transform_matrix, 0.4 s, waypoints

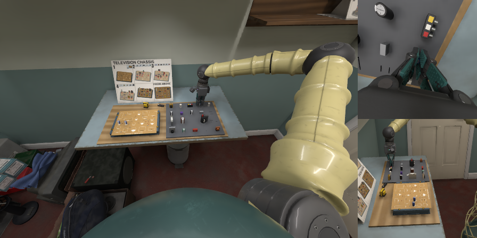R 719 -474 44, 0 1 -100, 94 -35 -1, 6. Camera 124 -35 629, 63 -29 -72, -42 -91 0
matrix: 0.350 0.937 -0.003 0.719 0.937 -0.350 0.008 -0.474 0.006 -0.006 -1.000 0.044; gripper: 0.006

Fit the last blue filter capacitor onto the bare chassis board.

matrix: 0.350 0.937 0.001 0.720 0.937 -0.350 0.006 -0.474 0.006 -0.001 -1.000 0.052; gripper: 0.000
